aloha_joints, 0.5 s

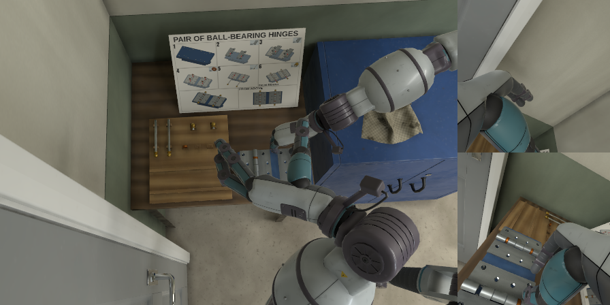R joints 52 79 -66 120 49 -37 42, 546 -338 103, 0 12 -99, 97 26 3, 14, tips 21 34 153, 23 82 155, 9 54 93. L joints 80 0 -32 121 20 -111 116, 613 -146 708, 43 -82 -37, -85 -51 14, 119, tips 21 14 152, 30 -130 154, 6 -130 154. Torso joints 550. Base. Camera 602 88 1385, 8 -27 -96, -96 -29 0
[1.400, 0.002, -0.558, 2.109, 0.356, -1.934, 2.026, 1.00, 0.021, 0.014, 0.152, 0.030, -0.130, 0.154, 0.006, -0.130, 0.154, 0.901, 1.376, -1.159, 2.101, 0.857, -0.654, 0.731, 0.11, 0.021, 0.034, 0.153, 0.023, 0.082, 0.155, 0.009, 0.054, 0.093, 0.550, 0.000, 0.000, 0.000]

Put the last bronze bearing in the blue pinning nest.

[1.403, 0.001, -0.557, 2.108, 0.357, -1.934, 2.026, 1.00, 0.021, 0.013, 0.152, 0.030, -0.130, 0.154, 0.006, -0.130, 0.154, 1.059, 1.133, -1.169, 1.818, 0.998, -0.746, 0.545, 0.12, 0.022, 0.034, 0.153, 0.023, 0.082, 0.155, 0.009, 0.054, 0.093, 0.550, 0.000, 0.000, 0.000]
